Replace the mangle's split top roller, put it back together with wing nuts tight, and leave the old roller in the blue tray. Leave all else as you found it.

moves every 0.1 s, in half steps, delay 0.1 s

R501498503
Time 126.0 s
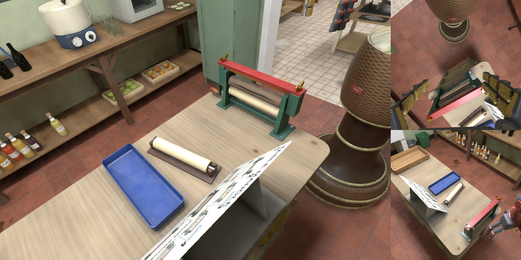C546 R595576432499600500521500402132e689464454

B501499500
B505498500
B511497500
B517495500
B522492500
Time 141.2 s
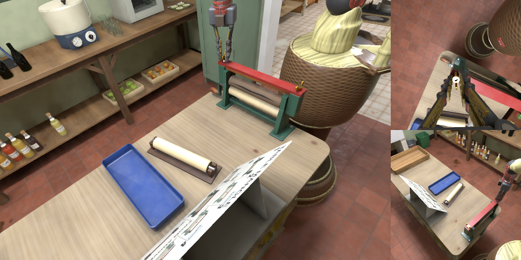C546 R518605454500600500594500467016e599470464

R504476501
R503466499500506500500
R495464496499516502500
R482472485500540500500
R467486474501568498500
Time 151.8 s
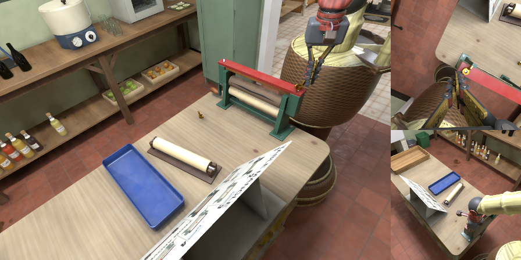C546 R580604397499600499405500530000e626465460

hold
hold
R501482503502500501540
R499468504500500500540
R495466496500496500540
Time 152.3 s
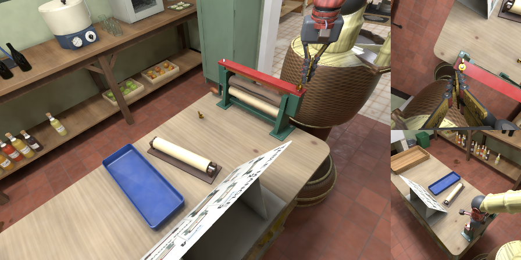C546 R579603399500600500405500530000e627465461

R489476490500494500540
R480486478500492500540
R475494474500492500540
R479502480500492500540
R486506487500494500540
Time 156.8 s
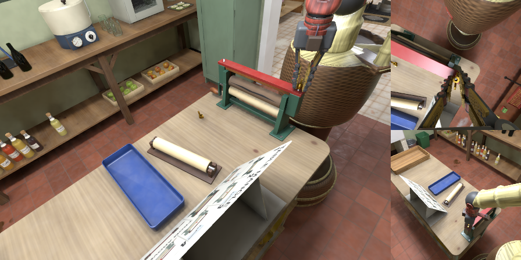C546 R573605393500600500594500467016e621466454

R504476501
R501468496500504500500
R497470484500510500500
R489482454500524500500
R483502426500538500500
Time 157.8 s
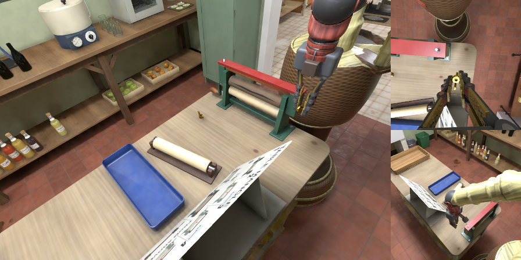C546 R567613370500600502574501432016e609473433

R496624475495516502500
R497626484497512503500
R499622491
R501602498497504501500
R501578503
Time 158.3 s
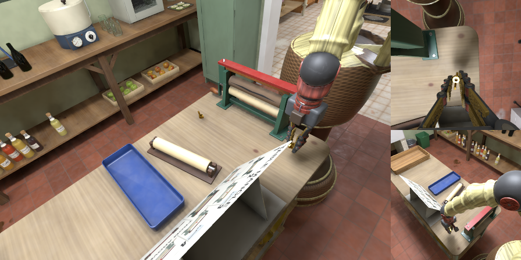C546 R565646362500600501564501423016e597491412

R502552505
R502532505
R503514503
R501504503
hold
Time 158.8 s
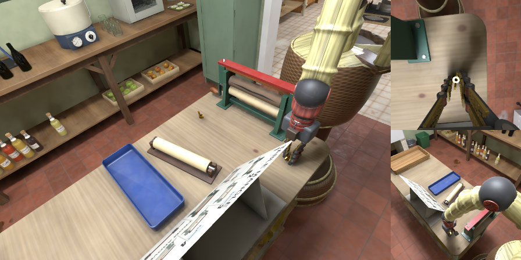C546 R565660362500600500563500422016e593500406

hold
R501498503500500500536
hold
hold
hold
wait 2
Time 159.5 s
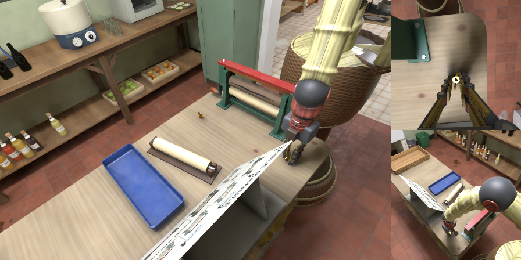C546 R565660362500600500563500422018e593500406

R501498503
hold
hold
hold
R501486503
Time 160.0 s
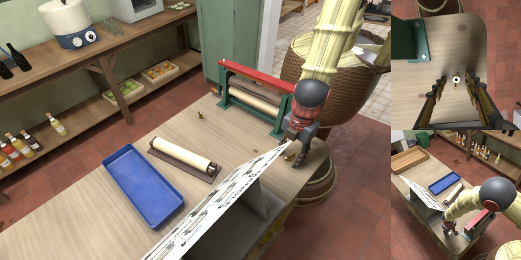C546 R565660362500600500563500422052e593500406

R501464503
R501432503500498500500
R500404506
R498388512500492500500
R495378520500486500500
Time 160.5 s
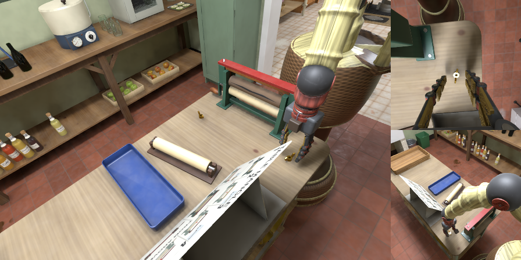C546 R565648362500600500564500423052e597492412

R491378531501478498500
R486380540503470499500
R484388554503460499500
R479396567502450501500
R475406578500440500500
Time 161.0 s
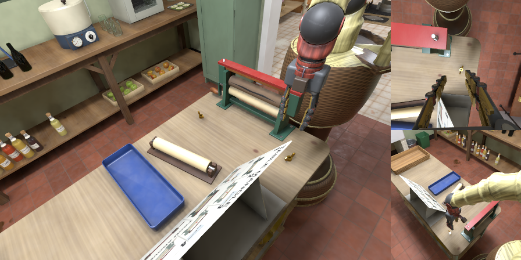C546 R563618371500600499580500440052e606475432

R472418588501434498500
R469432595503428499500
R469446601502424501500
R468458605502422501500
R467468607502420501500
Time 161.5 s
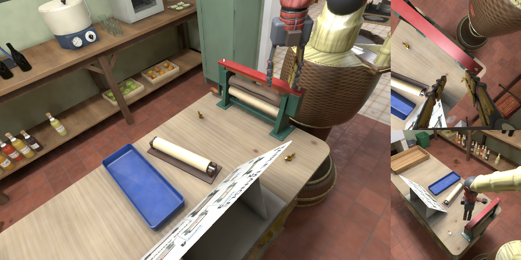C546 R555598394500600499600500496052e615466453

R466480605502422501500
R470492600502426501500
R476504583504438501500
R484510558504456501500
R490510535502474501500
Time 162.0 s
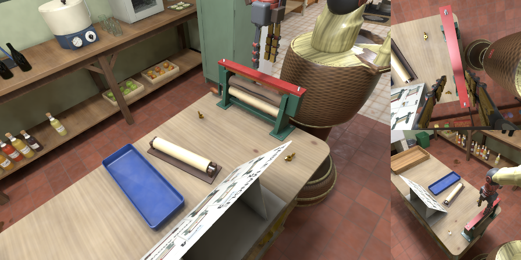C546 R547595419500600499581501558052e620464462

hold
R500500506
hold
hold
hold
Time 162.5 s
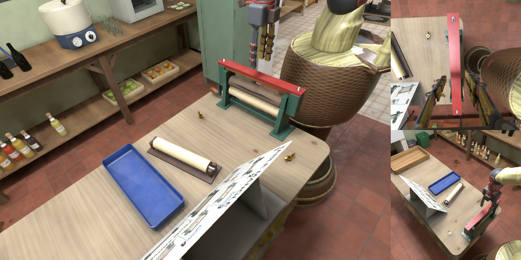C546 R546596423500600500574500567052e620465462

R501514503
R499532502
R499546502
R499546502
R502540505
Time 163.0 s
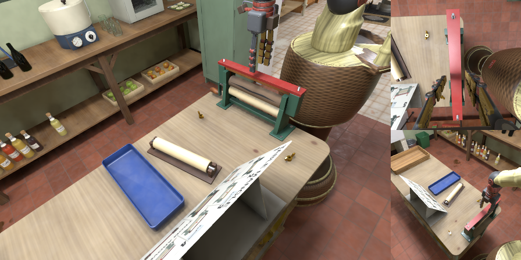C546 R545603423500600500574500567052e616466460

R502528505
R503514503
hold
hold
hold
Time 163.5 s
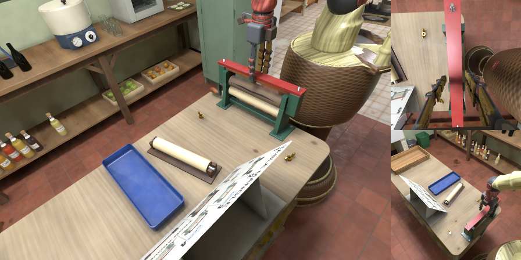C546 R545610424500600500574500567052e612468458

R501498503500500500460
R501498503500500500460
R501498503500500500460
R501496503
hold
R501496503499500502460
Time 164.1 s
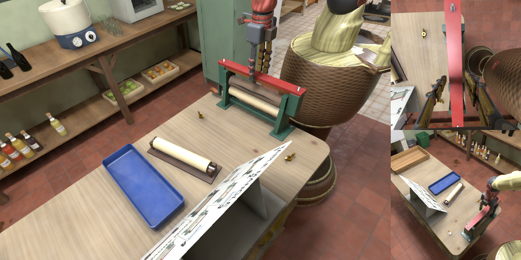C546 R545610424500600500574500567049e611468458

R501498503500500500460
R501498503500500500464
hold
hold
R501488503
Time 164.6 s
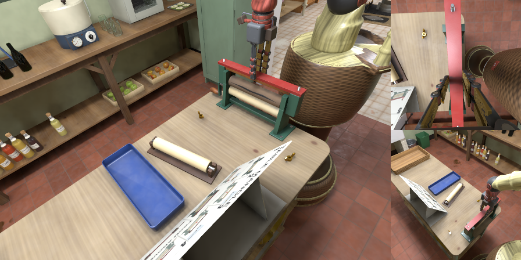C546 R545610424500600500574500567035e612468458

R501470503
R501456503
R503454503
R501464503
R500478500
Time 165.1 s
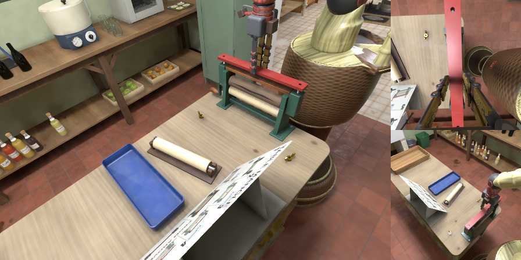C546 R545603424500600500574500567035e616466460

hold
hold
hold
R498478499
R492464493
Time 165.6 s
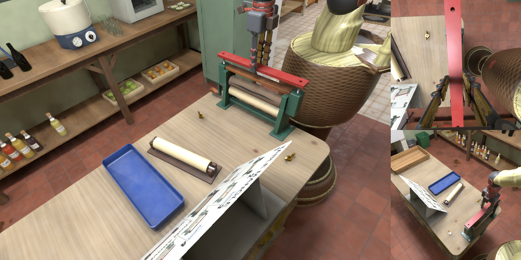C546 R545601423500600500574500567035e617466461

R475476474500498500500
R457508458500496500500
R442542442500494500500
R435566437499492502500
R437580438497492501500
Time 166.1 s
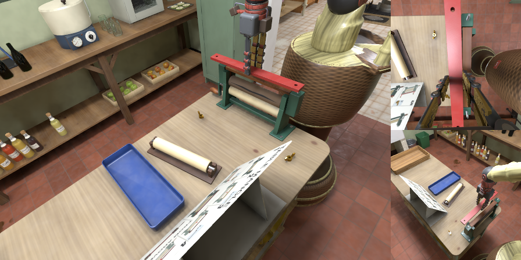C546 R536601415500600501572499569035e607468454

R441584439497494501500
R445586445497494503500
R447590446497494503500
R450594449497494503500
R451598451499494502500
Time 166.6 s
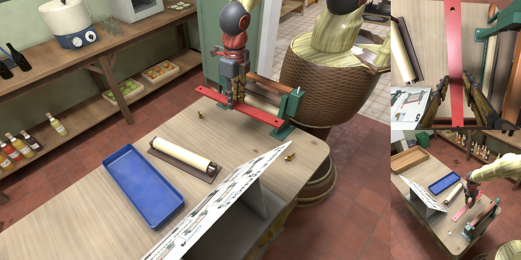C546 R520625398501600500568499574035e583482438

R456600457
R464596464497496503500
R478582478
R489562490
R497542497499500502500
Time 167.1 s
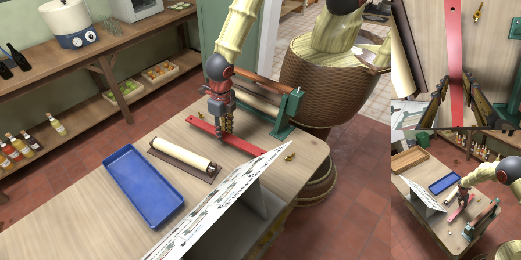C546 R509652387501600500565499576035e566502425

R502528501
R501512503
hold
hold
hold
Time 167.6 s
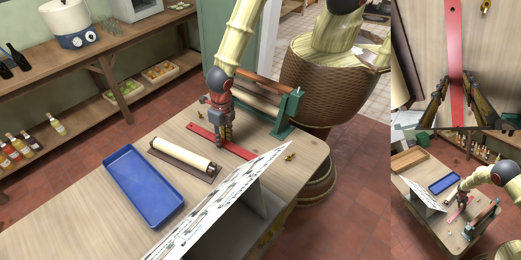C546 R508660387500600500565500576035e563507423

R502496501500500500517
hold
hold
hold
hold
hold
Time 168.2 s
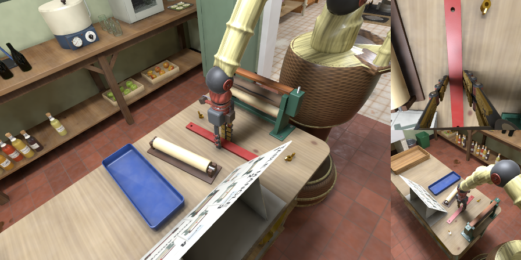C546 R508659387500600500565500576045e562508422

R501498503
hold
R501492503
R501472503
R503448503
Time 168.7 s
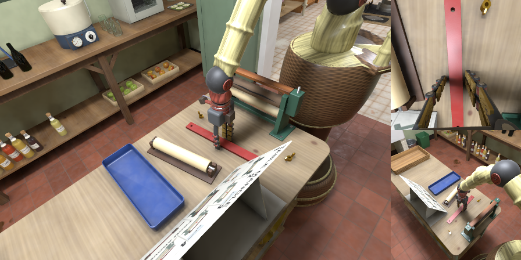C546 R508659387500600500565500576052e562508422

R509418510
R517396519
R526384528500502500500
R538384538500504500500
R547388548501506498500
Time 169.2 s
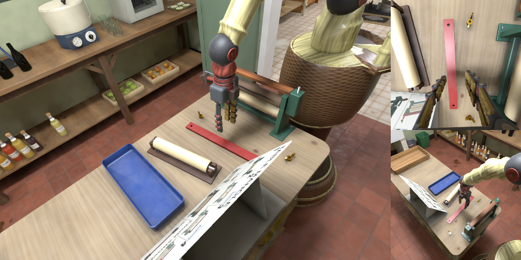C546 R513635391499600500566501576052e573493430

R554396557501506498500
R559404563501506498500
R565412569501506498500
R572420574501508496500
R575428577503508497500
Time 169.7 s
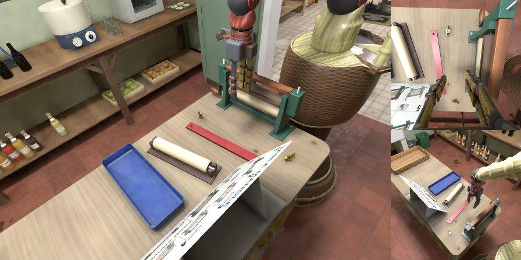C546 R528610406499600499569502572052e595474446

R573444576503508499500
R567464570501508498500
R551490554
R531508534503504497500
R514512515
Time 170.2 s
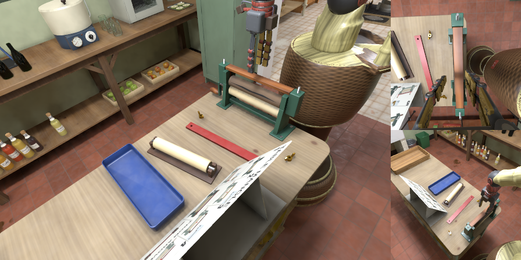C546 R544601422499600499574502568052e616466460

hold
hold
R502496505
hold
hold
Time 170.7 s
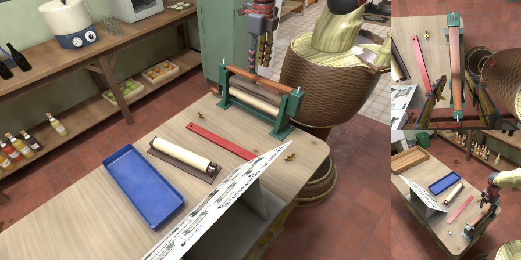C546 R545603423500600500574500567052e616466460

hold
R501498504
hold
hold
hold
R501524503
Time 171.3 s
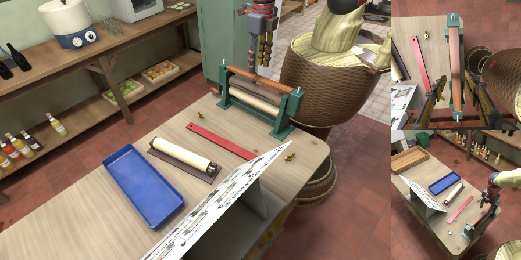C546 R545603424500600500574500567052e616466460

R501550503
R503560503
R501548503
R503526503
hold
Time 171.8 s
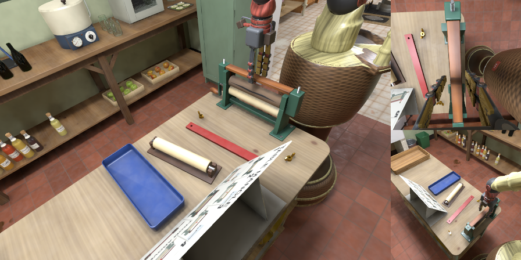C546 R545614424500600501574499567052e609469456

hold
hold
hold
hold
R500498500
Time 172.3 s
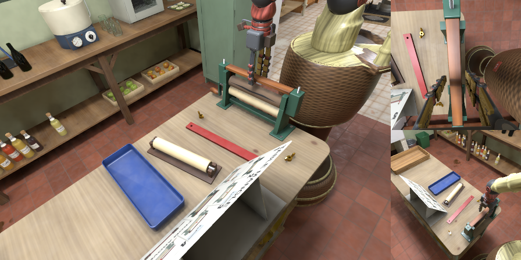C546 R545615424500600500574500567052e608469456

hold
hold
hold
R501496503500498500460
R501496503500500500460
R501498503498500499460
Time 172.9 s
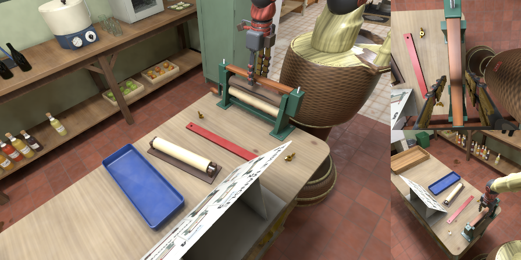C546 R545615424500600500574500567052e608469456

hold
R501498503500500500460
R501496503499500502460
R502496501499500502465
R501496503500500500500
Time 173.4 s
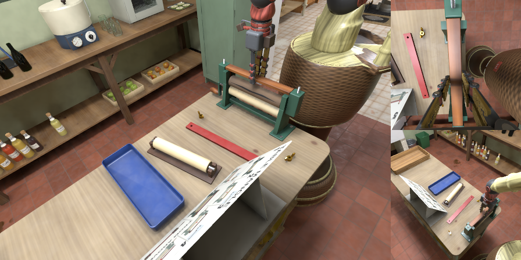C546 R545615424500600500574500567029e608469456

R501496503
hold
R501484503
R501464503
R501446503
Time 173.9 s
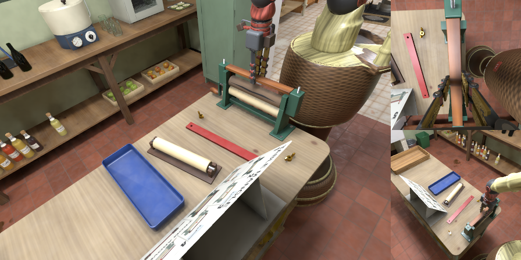C546 R545615424500600500574500567028e608469456

R504436501
R502440501
R501448503
R499464502
hold
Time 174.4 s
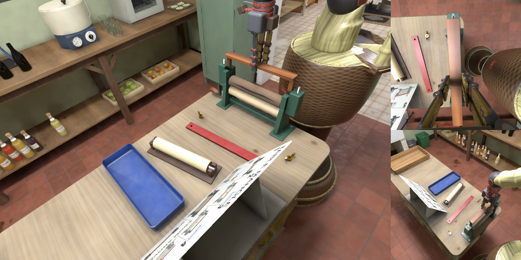C546 R545600424500600500574500567028e617466461

hold
hold
R503496503
hold
hold
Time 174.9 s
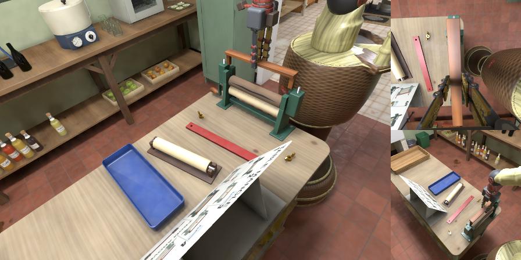C546 R545599423500600500574500567028e618465461

R503496503
R505496504
hold
hold
hold
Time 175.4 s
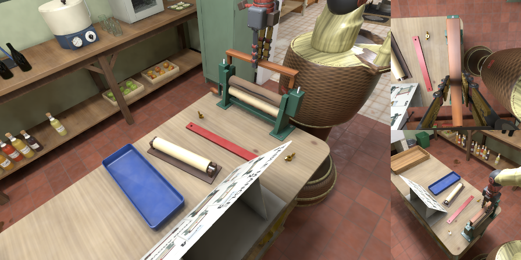C546 R545599424500600500574500567028e619465461

R497474501
R493456495
R478466484
R465496473
R452538460
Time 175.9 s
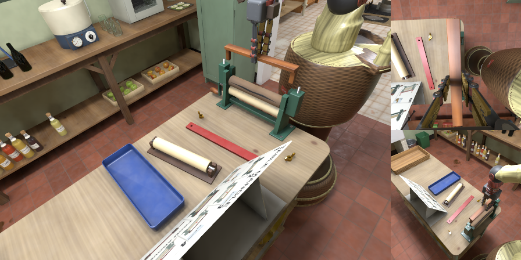C546 R544593422500600500574500567028e619464462

R447570456
R450596460
R457604466
R467612472
R474614478
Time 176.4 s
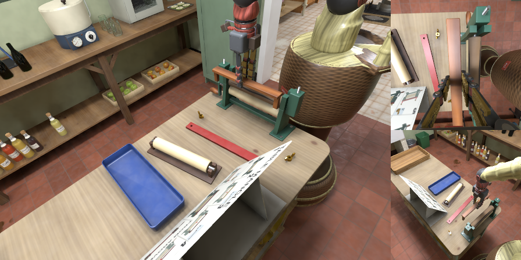C546 R530612411501600501574498567028e597473449

R482616485
R487610489
R496592494
R500570500
R503546503
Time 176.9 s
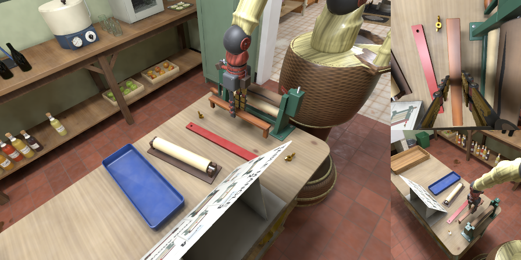C546 R524642406501600501574499567028e578488437

R503530503
R501512503
hold
hold
hold
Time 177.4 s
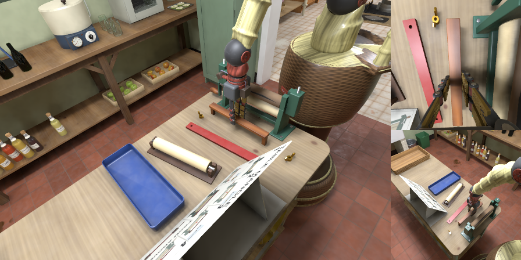C546 R524650407500600500574500567028e574493435

R501498503500500500533
hold
hold
hold
hold
hold
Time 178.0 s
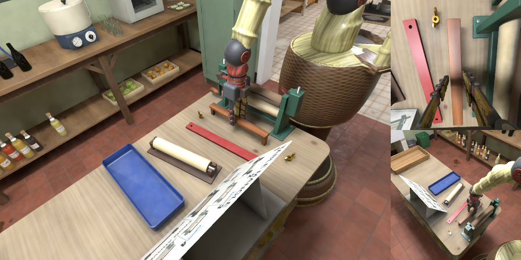C546 R524650407500600500574500567042e574493435

hold
hold
hold
hold
R502484501
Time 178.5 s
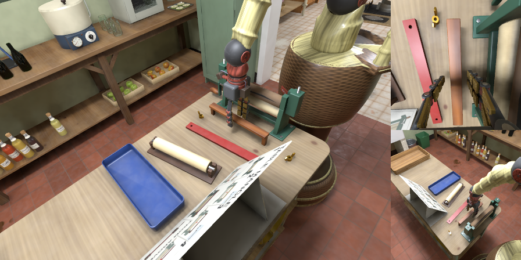C546 R524650407500600500574500567061e574493435

R502462501
R503432503
R506404506
R513386513
R523380520
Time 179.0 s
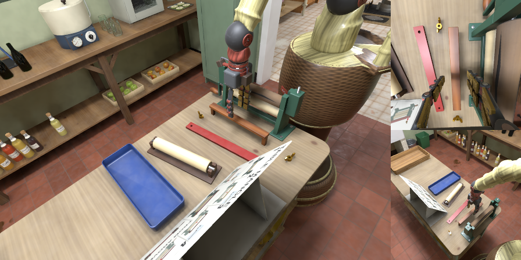C546 R525635407500600500574501567061e581485439

R534382531
R547388542
R559404550
R565426556
R560456553
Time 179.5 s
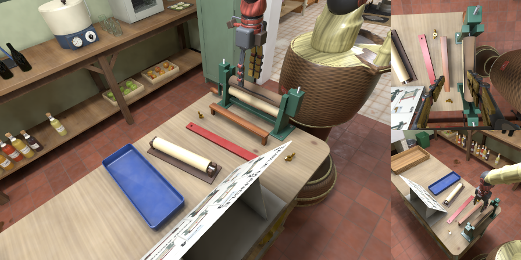C546 R537607417499600499574501567061e604470453

R545486541
R528502524
R511504512
hold
R503496503
